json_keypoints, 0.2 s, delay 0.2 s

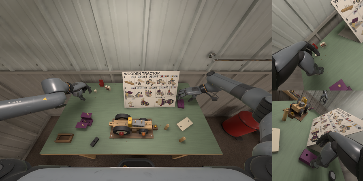R 561 -381 902, 2 16 -99, 20 97 16, 64, tips 17 6 123, 27 87 125, 6 87 124, -16 87 121. L 518 339 1012, 0 -1 -100, -99 17 0, 28, tips 17 -16 123, 26 -77 125, 6 -44 75, -13 -40 66. Base. Head 0 50. Camera 127 0 1527, 64 0 -77, 0 -100 0
{"right": {"points": [559.1, -400.3, 1020.8, 553.0, -421.9, 895.7, 569.7, -340.8, 909.0], "thumb": [16.6, 6.4, 123.4], "index": [27.2, 86.8, 124.6], "middle": [5.6, 86.8, 124.5], "ring": [-16.2, 86.6, 120.9]}, "left": {"points": [518.2, 340.5, 1132.2, 494.9, 342.9, 1012.1, 542.1, 334.7, 1012.3], "thumb": [16.5, -15.9, 123.4], "index": [26.2, -76.7, 125.0], "middle": [5.6, -43.9, 74.8], "ring": [-13.1, -40.2, 66.5]}, "base": [0.0, 0.0, 0.000], "head": [0.002, 0.872]}

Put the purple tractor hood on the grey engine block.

{"right": {"points": [559.3, -397.9, 994.3, 553.1, -418.6, 868.9, 570.0, -337.2, 883.0], "thumb": [16.7, 6.2, 123.4], "index": [27.4, 87.0, 124.6], "middle": [5.6, 87.0, 124.5], "ring": [-16.3, 86.1, 120.9]}, "left": {"points": [520.3, 346.1, 1132.7, 496.5, 349.8, 1012.7, 544.4, 341.0, 1012.8], "thumb": [16.6, -16.2, 123.4], "index": [26.0, -77.3, 125.0], "middle": [5.6, -44.2, 75.0], "ring": [-13.2, -40.2, 66.6]}, "head": [0.002, 0.874]}
